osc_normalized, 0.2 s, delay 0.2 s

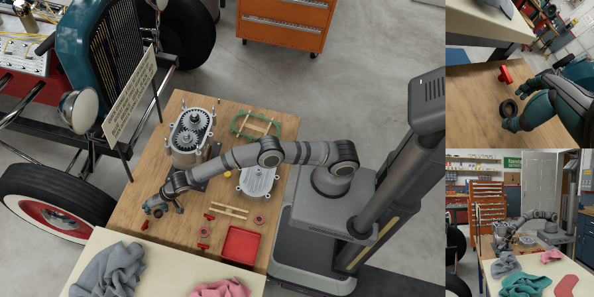R 664 266 749, 0 0 -100, 94 34 0, 48, tips 13 9 105, 20 69 106, 5 70 106. Base. Camera 270 761 2028, 15 -54 -83, -96 -28 1

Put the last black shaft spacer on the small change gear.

[0.002, 0.001, -0.009, 0.000, 0.000, 0.000, 0.12, 0.001, 0.012, 0.000, 0.000, -0.016, 0.000, 0.000, -0.020, 0.000, 0.000, 0.000, 0.000]
